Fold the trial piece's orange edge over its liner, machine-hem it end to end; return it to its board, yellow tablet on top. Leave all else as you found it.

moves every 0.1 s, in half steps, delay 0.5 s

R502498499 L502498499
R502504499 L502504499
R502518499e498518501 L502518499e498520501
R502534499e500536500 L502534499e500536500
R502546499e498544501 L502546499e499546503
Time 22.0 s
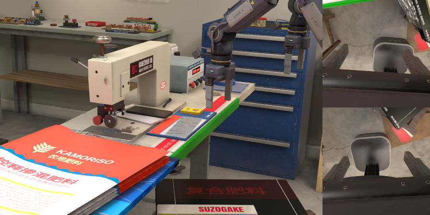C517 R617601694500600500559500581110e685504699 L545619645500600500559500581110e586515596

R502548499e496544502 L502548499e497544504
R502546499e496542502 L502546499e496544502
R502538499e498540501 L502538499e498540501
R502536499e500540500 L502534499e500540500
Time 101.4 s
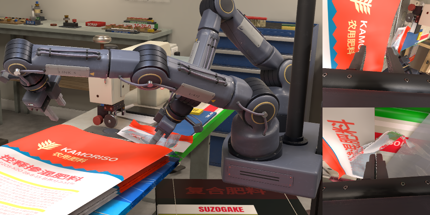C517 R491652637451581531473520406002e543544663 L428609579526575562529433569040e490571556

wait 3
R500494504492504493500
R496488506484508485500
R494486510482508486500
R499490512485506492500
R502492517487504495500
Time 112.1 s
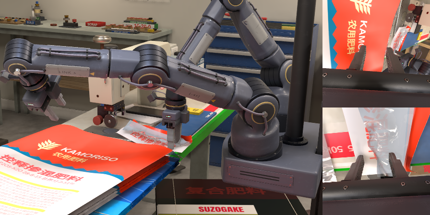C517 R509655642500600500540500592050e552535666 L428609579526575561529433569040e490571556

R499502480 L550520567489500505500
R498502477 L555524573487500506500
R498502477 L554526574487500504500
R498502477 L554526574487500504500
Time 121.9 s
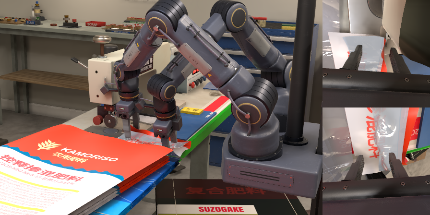C517 R507652630514593534537463585049e549547642 L474650658508598518540481590054e500545593

L499500494509500496500
L499500494507502497495
L500502496505502497500
L500502496504500498496
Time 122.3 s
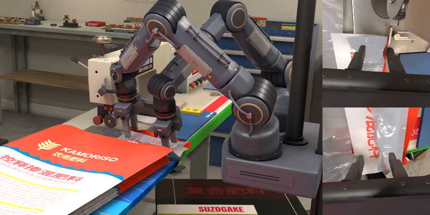C517 R507652630515593534537463585049e549547642 L473650656510597523539474589042e499546589

L500504496500500500500
L500504496496500502500
L500506496491500504500
L500506496487500506496
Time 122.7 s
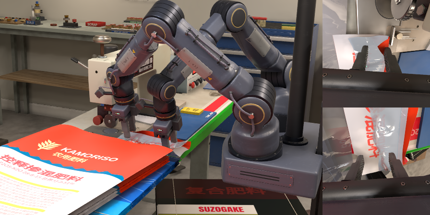C517 R507652630515593534537463585049e549547642 L472650655513595529539469587032e498547585

L501508497483500506500
L502508499481500507500
L502508499480500510500
L502508499480500510500
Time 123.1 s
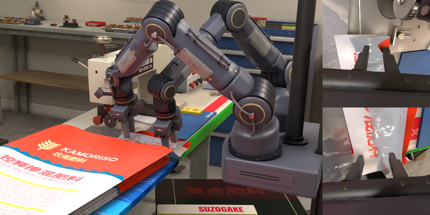C517 R507652630514593534537463585049e549547642 L472650654511596526539471587027e499546585

L504508498482500509500
L504508498486500507500
L502506499490500503500
hold
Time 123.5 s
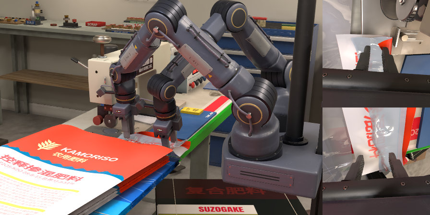C517 R507652630514593534537463585049e549548642 L472651653506599514540485590023e501544593

hold
hold
L502504499500500500503
L502504499500500500503
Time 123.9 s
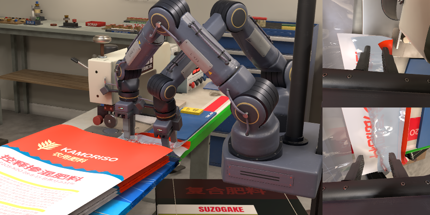C517 R507652630514593534537463585049e549548642 L472651653501600503541496591023e502543599

L502504499500500500508
L504502498511500495500
L504500498523500489505e481512447
L503498501525500488500
L504498503522500490500
L505500506513500494500
L505502506
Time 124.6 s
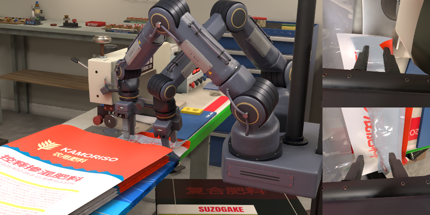C517 R507652630514593534537463585049e549548642 L472651653502600504541495591031e502544597

L505504506500500500500
L504504503496500502496
L504506500493500503500
L504508500489500505494
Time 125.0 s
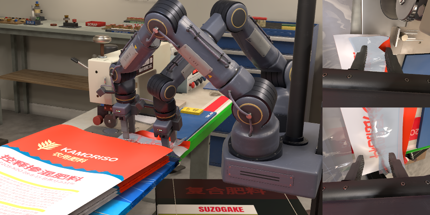C517 R507652630514593534537463585049e549548642 L472650653509597520540478589035e499545589

L504508500485500505500
L502508499485500505500
L502506499487500506500
L502506499489500505500
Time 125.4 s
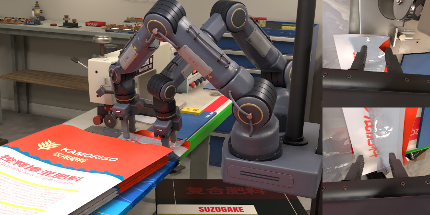C517 R507652630514593534537463585049e549548642 L472650654508598519540479589035e500545590

L502506499491500504500
L501506497493500503500
hold
L502504499
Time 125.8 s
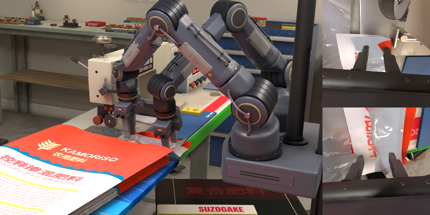C517 R507652630514593534537463585049e549548642 L472651654504600509540490591029e502544597

hold
hold
hold
hold
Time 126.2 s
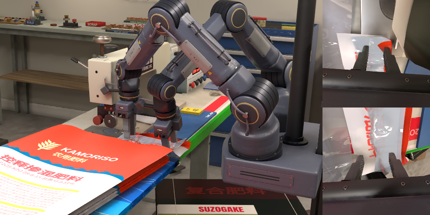C517 R507652630514593534537463585049e549548642 L472651654501600503541497591029e502544600

hold
L502504499500500500505
L502502499509500496500
L502500499522500490512
L503498501527500487500
L504498503525500488507
L504498505520500490500
L505500506514500493508
L506502508
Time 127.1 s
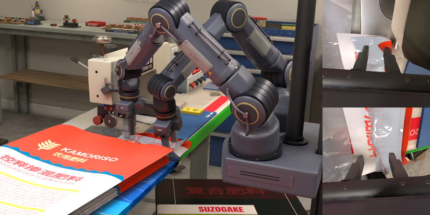C517 R507652630514593534537463585049e549548642 L472651654503600508541492591040e501544595

L509504509502500499508
L510504511498500501500
L510506511496500502500
L509506514495502503500
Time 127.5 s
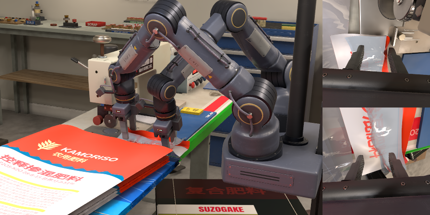C517 R507652630514593534537463585049e549548642 L472650654510597524539474588054e499546587

L509506514495502503500
L507504510496500502500
hold
hold
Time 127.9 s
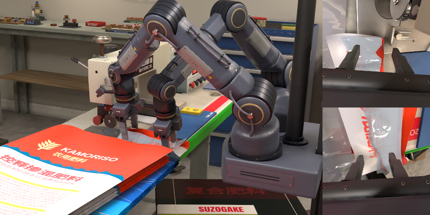C517 R507652630514593534537463585049e549548642 L473649655510597523539475589064e500545589

hold
hold
L504504503502500499492
hold
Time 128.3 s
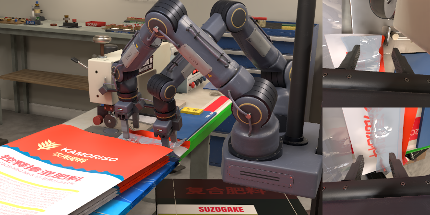C517 R507652630514593534537463585049e549548642 L473650657508598519540479589064e500545592

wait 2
L503502501
hold
L502502499502500499493
L500502496504500498500
L499502494505500497494
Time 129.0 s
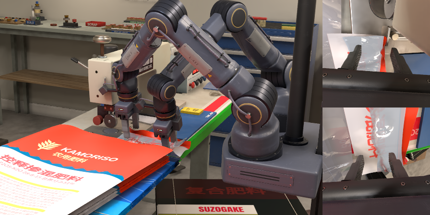C517 R507652630514593534537463585049e549548642 L474650657508598519540479589056e500545592

L499502494505500497500
L499500494505500497496
L499502494507500497500
L500502496504500498500
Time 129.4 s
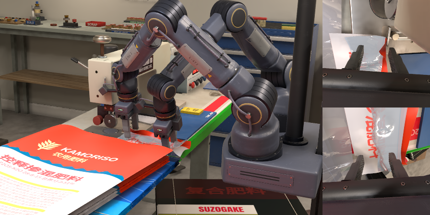C517 R507652630514593534537463585049e549548642 L473650657509598520540478589048e500545591

L500504496498500501500
L500506496493500503496
L502508495487500506500
L504508498483500506500
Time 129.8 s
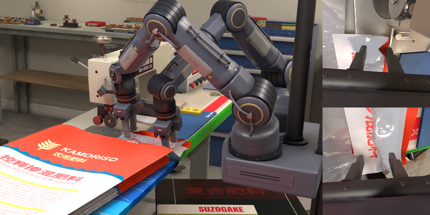C517 R507652630515593534537463585049e549548642 L473650655511597524539474588038e499546588

L502508499483500506500
L502508499484500508497
L501508497486500507500
L502508499487500506500
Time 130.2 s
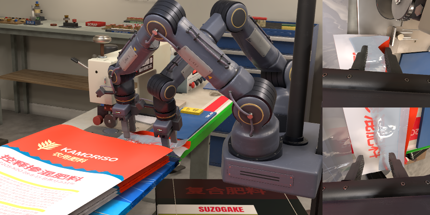C517 R507652630514593534537463585049e549548642 L472650654509597522539476589033e500545590

L502506499489500505500
L502506499491500504500
hold
hold
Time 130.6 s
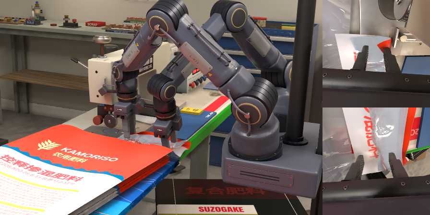C517 R507652630514593534537463585049e549548642 L472651654504599510540490591030e502544597

hold
hold
hold
hold
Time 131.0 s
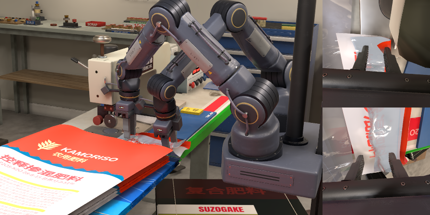C517 R507652630514593534537463585049e549548642 L472651654501600503540497591031e503543600

L502504499500500504500
L502504499503500510497
L502504499502500514500
L502504499502500514493e509490500
L501504497
L500504496501500502492
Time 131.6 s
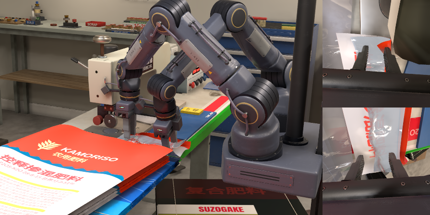C517 R507652630514593534537463585049e549548642 L472651654500600503540497591031e503543600

L502504495
L502504495498500501496
L499504494
L499504494
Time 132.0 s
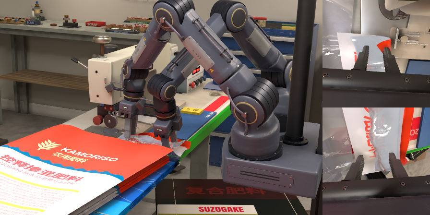C517 R507652630514593534537463585049e549547642 L472651654491599505541499591024e505541600

L499504494500500500500
hold
hold
hold
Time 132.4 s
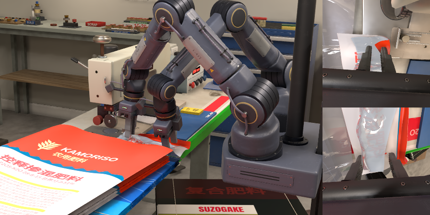C517 R507652630514593534537463585049e549547642 L472651653491599505541499591017e505540599

hold
L503498501500500500500
hold
hold
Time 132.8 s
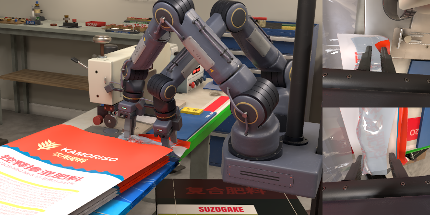C517 R507652630514593534537463585049e549547642 L472651653491599506541498591017e505540599

hold
L500500500500500500503
L502502499
L502504499498500501507
hold
L503504501498500501510
L504504503
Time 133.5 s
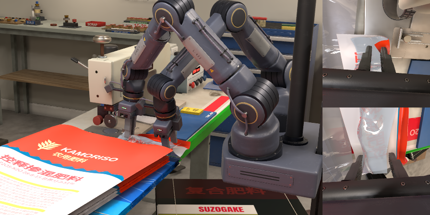C517 R507652630515593534537463585049e549547642 L472651653492599506541498591017e505540598

L504504503500500500504
L504504505
hold
L504504505
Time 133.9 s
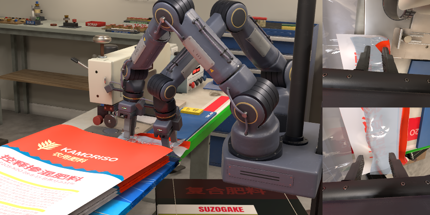C517 R507652630514593534537463585049e549547642 L471651653491599506541498591027e505540599

L504504505498500496500
L504504505497502488500
L504504503496502482500
L503504501496500487500
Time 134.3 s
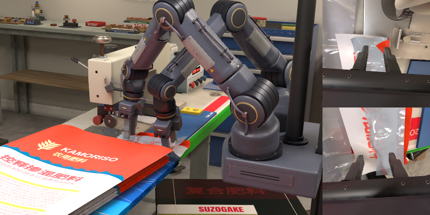C517 R507652630514593534537463585049e549547642 L472651653491599506540498591031e505540599

hold
hold
hold
hold
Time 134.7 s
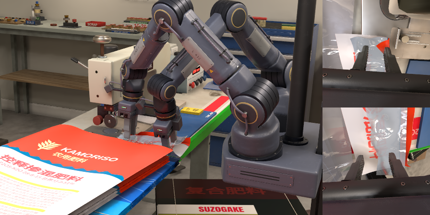C517 R507652630514593534537463585049e549547642 L472651654497600504541498591031e503543600

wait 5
L503504501502500499505
L503502501511500495500
L504498500522500490511
L503496501525500488500
L504496503524500491517
L504496505522500491500
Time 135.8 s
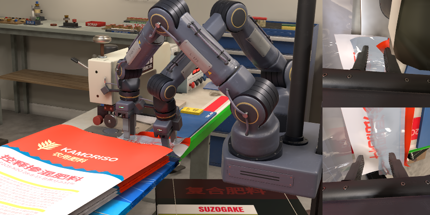C517 R507652630514593534537463585049e549547642 L472652654501600502541498591031e502544600

L505498506516500492524
L505502506
L506504508502500499508
L508504512498500501500
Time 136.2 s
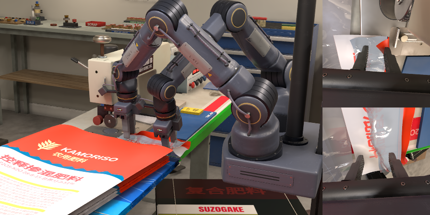C517 R507652630514593534537463585049e549547642 L472651654507598516540482590031e500545590

L510506511495500503500
L511506513494502501500
L511504513494502501500
hold
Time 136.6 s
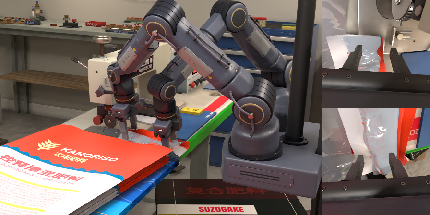C517 R507652630514593534537463585049e549547642 L472649655511596525539473588062e499546587

hold
hold
R504494505498500501506
R507486510496500502515
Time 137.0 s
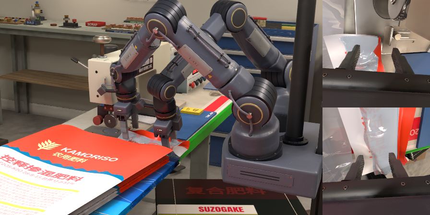C517 R507652630514593534537463585049e549547642 L473649657509598520540478589063e500545591

R509486518496500502500
R510490522496500502500
R510498522498500501500
R510502517502500499500
